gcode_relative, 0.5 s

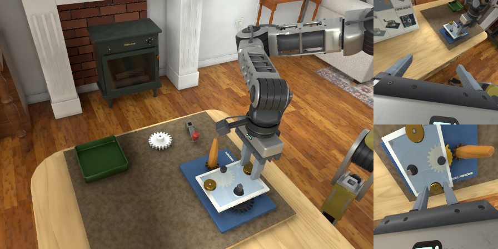R 394 -285 70, 0 0 -100, -37 -93 0, 36. L 354 79 256, 41 -62 -67, -85 -52 -4, 110. Base. Camera 854 -58 601, -55 -53 -64, -72 69 4

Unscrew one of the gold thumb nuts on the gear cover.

T1 G91 G1 X-0.1 Y-0.1 Z0.1 A0.1 B0.0 C-57.0 S36.2
